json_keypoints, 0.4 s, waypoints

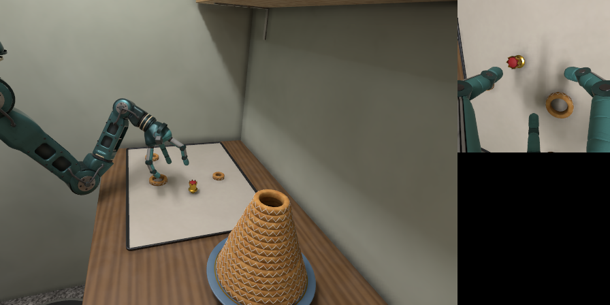R 505 -142 107, 21 -32 -93, -50 78 -38, 103, tips 0 -60 152, 52 30 153, -52 30 153. Base. Camera -3 -859 583, 68 60 -43, 68 -73 7
{"arm": {"points": [480.2, -103.3, 218.3, 535.8, -189.4, 130.6, 474.0, -93.6, 83.9], "thumb": [0.0, -60.3, 152.3], "index": [51.7, 29.9, 152.8], "middle": [-51.7, 29.9, 152.5]}, "base": [0.0, 0.0, 0.000]}

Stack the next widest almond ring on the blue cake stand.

{"arm": {"points": [486.5, -42.4, 175.9, 546.9, -124.7, 87.6, 479.6, -32.2, 41.6], "thumb": [0.0, -60.5, 152.3], "index": [52.3, 29.6, 152.8], "middle": [-50.7, 29.4, 153.3]}}
